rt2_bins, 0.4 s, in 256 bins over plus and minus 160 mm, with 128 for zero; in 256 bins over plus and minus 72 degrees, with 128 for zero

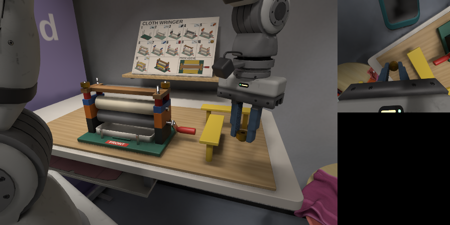R 418 -178 109, 0 1 -100, 15 99 1, 24. Camera 41 -282 299, 73 58 -36, 62 -79 -2

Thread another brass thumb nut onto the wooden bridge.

0 122 194 165 127 127 199 222
